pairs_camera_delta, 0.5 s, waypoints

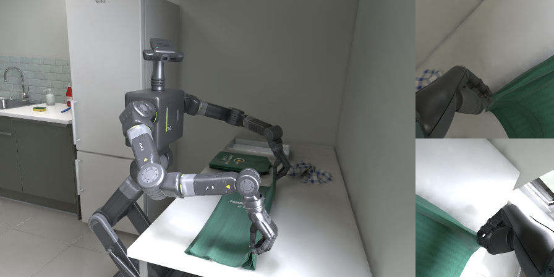R 152 340 949, -34 88 34, 89 42 -20, 0, tips 14 37 125, 22 50 126, 2 51 125, -12 47 122, -28 49 109. L 348 192 1517, -33 88 34, -89 -41 20, 0, tips 18 -40 124, 22 -54 126, 5 -47 126, -12 -47 121, -27 -49 110. Base. Camera 1450, 4 -96 -26

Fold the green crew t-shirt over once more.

R: position x=+30 y=+35 z=-1 rotation rx=+0.1 ry=-0.2 rz=+0.8 thumb thumb_x=+6 thumb_y=+40 thumb_z=-22 index index_x=-4 index_y=-24 index_z=-12 middle middle_x=+2 middle_y=-11 middle_z=-6 ring ring_x=+0 ring_y=+0 ring_z=+0 little little_x=+0 little_y=+0 little_z=+0 | L: position x=+31 y=+35 z=-1 rotation rx=+0.3 ry=-0.1 rz=+0.5 thumb thumb_x=+3 thumb_y=-39 thumb_z=-23 index index_x=-4 index_y=+26 index_z=-13 middle middle_x=+0 middle_y=+12 middle_z=-7 ring ring_x=+0 ring_y=-1 ring_z=+0 little little_x=+0 little_y=+0 little_z=+0
